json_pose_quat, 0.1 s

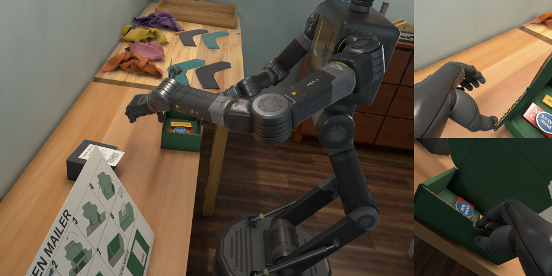R 418 -34 853, 31 3 -95, 94 11 31, 0, tips 16 40 124, 27 52 125, 4 52 124, -13 52 122, -27 55 110. L 585 140 944, -14 -51 -85, -96 28 0, 66, tips 15 -6 124, 21 -87 125, 4 -88 125, -13 -87 122, -27 -87 110. Base. Camera 412 1237 1580, -2 -85 -53, -99 -6 13
{"right": {"position": [0.418, -0.034, 0.853], "rotation": [0.108, 0.658, 0.736, 0.117], "gripper": 0.000, "thumb": [0.016, 0.040, 0.124], "index": [0.027, 0.052, 0.125], "middle": [0.004, 0.052, 0.124], "ring": [-0.013, 0.052, 0.122], "little": [-0.027, 0.055, 0.110]}, "left": {"position": [0.585, 0.140, 0.944], "rotation": [0.221, 0.578, -0.768, 0.168], "gripper": 0.066, "thumb": [0.015, -0.006, 0.124], "index": [0.021, -0.087, 0.125], "middle": [0.004, -0.088, 0.125], "ring": [-0.013, -0.087, 0.122], "little": [-0.027, -0.087, 0.110]}, "base": [0.000, 0.000, 0.000]}

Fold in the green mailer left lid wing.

{"right": {"position": [0.417, -0.033, 0.843], "rotation": [0.105, 0.661, 0.735, 0.114], "thumb": [0.019, 0.074, 0.107], "index": [0.020, 0.038, 0.118], "middle": [0.004, 0.045, 0.121], "ring": [-0.012, 0.047, 0.119], "little": [-0.027, 0.052, 0.109]}, "left": {"position": [0.572, 0.140, 0.944], "rotation": [0.232, 0.585, -0.756, 0.181], "gripper": 0.067, "index": [0.021, -0.088, 0.125], "ring": [-0.013, -0.088, 0.122], "little": [-0.028, -0.090, 0.109]}}
